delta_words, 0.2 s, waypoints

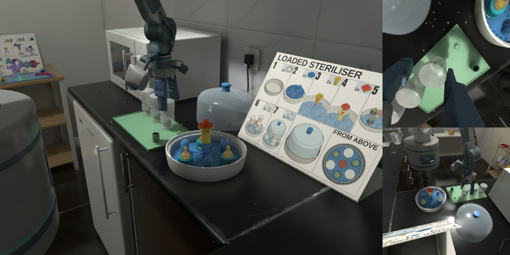R -95 366 985, 0 100 -1, -44 -1 -90, 68. Camera 458, 0 41 91, 100 1 0

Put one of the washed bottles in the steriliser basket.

R down 1 tipaway 0
